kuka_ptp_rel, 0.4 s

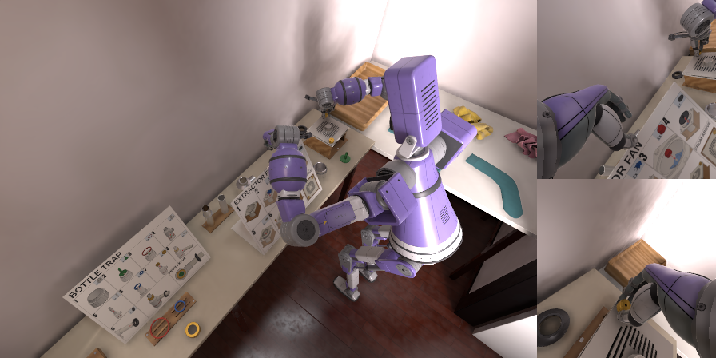R joints 117 25 -100 83 64 -105 128, 585 -169 971, 1 0 -100, 31 -95 0, 17, tips 14 29 125, 24 60 126, 6 61 125, -10 43 55. L joints 151 79 -94 115 96 -80 21, 446 301 1183, 0 0 -100, -95 30 0, 33, tips 15 -23 124, 24 -71 126, 7 -71 125, -10 -40 66. Torso joints 437. Base. Camera -111 815 2097, 43 -37 -82, -67 -74 -2

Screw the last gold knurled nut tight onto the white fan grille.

R: PTP_REL {A1 3.52, A2 -4.66, A3 -6.78, A4 -7.87, A5 10.37, A6 0.16, A7 9.49}
R: GRIP(2.0)
L: PTP_REL {A1 -0.06, A2 0.02, A3 -0.05, A4 0.05, A5 -0.04, A6 0.06, A7 0.02}
L: GRIP(33.3)
